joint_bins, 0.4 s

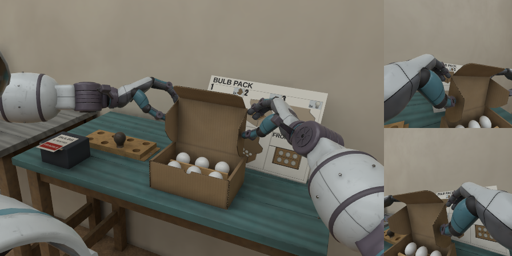R joints 103 56 -61 97 106 -20 15, 890 -160 215, 24 81 -53, 85 9 52, 60, tips 21 17 153, 30 98 155, 6 98 154. L joints 124 57 -89 108 19 -16 113, 872 104 217, 38 -76 -53, -85 -6 -52, 61, tips 21 -17 153, 34 -98 155, 9 -99 154. Torso joints 274. Base. Camera 23 -446 561, 81 45 -38, 49 -87 3

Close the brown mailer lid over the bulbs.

121 102 158 94 173 65 59 128 128 128 128 128 128 128 128 128 128 184 112 57 98 162 197 112 130 128 128 128 128 128 128 128 128 128 128 128 128 128
